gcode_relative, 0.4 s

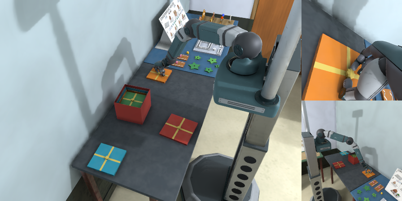R 600 -355 11, 0 -9 -100, 88 -47 4, 13, tips 17 25 106, 18 62 108, 7 43 74. Base. Camera 55 996 1213, 30 -64 -71, -92 -38 -4

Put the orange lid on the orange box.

G91 G1 X0.0 Y0.0 Z0.0 A0.0 B0.0 C0.0 S10.9
M100 (index) 1.3 -5.6 0.2
